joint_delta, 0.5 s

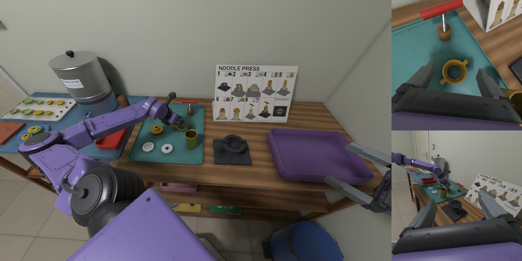R joints 138 53 32 112 52 -57 56, 480 -80 293, 6 100 -7, 94 -3 35, 94. L joints 115 113 57 119 53 56 -1, 463 497 70, 63 1 -77, 1 -100 0, 94. Torso joints 657. Base. Camera 108 54 611, 49 46 -74, 69 -73 0

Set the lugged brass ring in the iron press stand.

L509463428461490423550500 B500500500
